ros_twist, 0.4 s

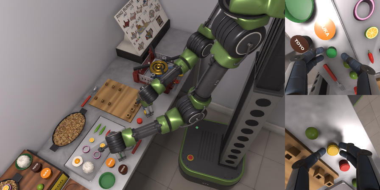R 439 178 872, -4 4 -100, -72 70 5, 33, tips 0 -26 145, 12 24 147, -12 25 146. L 494 463 891, -3 4 -100, 71 -70 -5, 43, tips 0 31 145, 12 -30 147, -12 -30 147. Base. Camera 134 847 2011, 26 -54 -80, -95 -31 -9

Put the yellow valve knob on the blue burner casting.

right_twist: {linear: {x: -0.001, y: 0.000, z: -0.001}, angular: {x: 0.00, y: 0.00, z: 0.00}}
right_gripper: {position: 0.022}
right_thumb: {thumb_x: 0.000, thumb_y: 0.005, thumb_z: 0.000}
right_index: {index_x: 0.000, index_y: -0.007, index_z: -0.001}
right_middle: {middle_x: 0.000, middle_y: -0.011, middle_z: 0.000}
left_twist: {linear: {x: 0.000, y: 0.000, z: 0.000}, angular: {x: 0.00, y: 0.00, z: 0.00}}
left_gripper: {position: 0.043}
left_thumb: {thumb_x: 0.000, thumb_y: 0.000, thumb_z: 0.000}
left_index: {index_x: 0.000, index_y: 0.000, index_z: 0.000}
left_middle: {middle_x: 0.000, middle_y: 0.000, middle_z: 0.000}
cmd_vel: {linear: {x: 0.000, y: 0.000}, angular: {z: 0.000}}
